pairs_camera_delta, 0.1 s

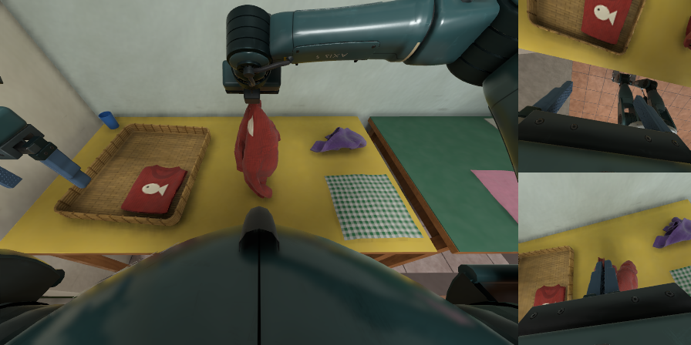R -14 -199 449, 0 -10 100, 100 1 0, 3. L -356 12 290, 0 62 79, 100 0 0, 110. Base. Head 0 52. Camera 586, 0 -62 -79

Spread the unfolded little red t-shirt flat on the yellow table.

R: position x=+2 y=-17 z=-32 rotation rx=+2.5 ry=+0.3 rz=-0.4 grip=-3 | L: position x=+0 y=+0 z=+0 | base forward=+0 left=+0 turn_left=+0.0
